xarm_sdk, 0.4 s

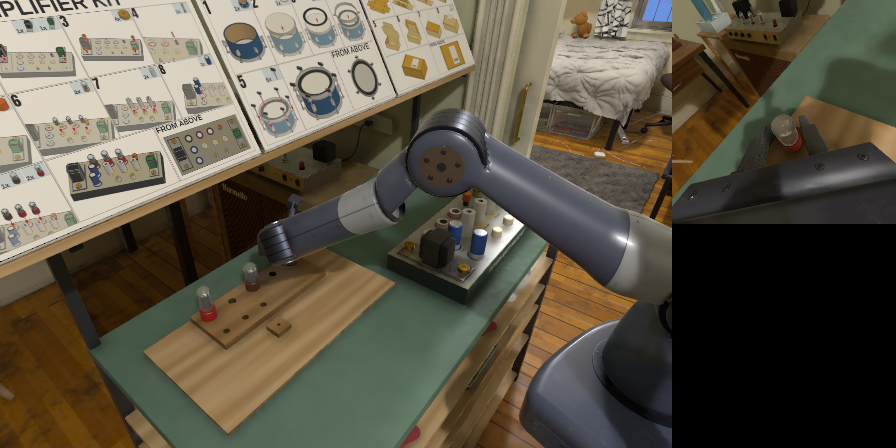R 713 262 81, 72 -39 -58, -48 -88 0, 43. Base. Camera -27 611 647, 71 -46 -54, -56 -83 -2
arm.set_servo_cartesian([713.3, 261.8, 80.6, 179.7, -54.8, -28.4])
arm.set_gripper_position(336)
base.move(0.0, 0.0, 0.0)

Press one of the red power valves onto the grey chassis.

arm.set_servo_cartesian([713.9, 261.6, 70.7, 179.8, -54.8, -28.5])
